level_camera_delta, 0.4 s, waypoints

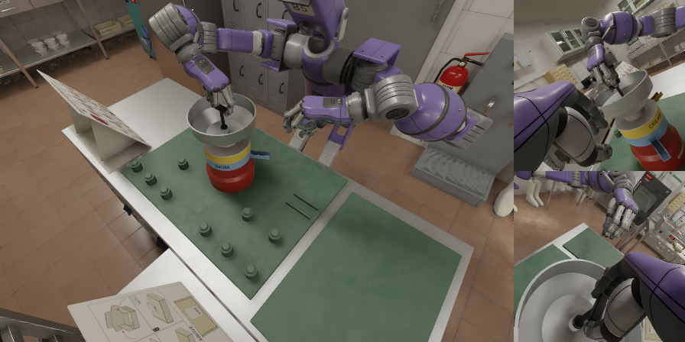R -116 413 582, 1 100 -1, 80 -2 -59, 37, tips 15 20 124, 24 67 124, 6 76 125, -10 43 56. L 86 417 480, -46 88 12, 86 48 -16, 22, tips 15 -28 124, 24 -66 125, 6 -65 125, -10 -40 66. Base. Camera 1585, -3 77 64, 100 4 0

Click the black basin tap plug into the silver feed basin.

R499493499500499500518t500490500i500516501m500509500r500498505 L500500500500500501501t499500500m500500500r500500500 B500500500
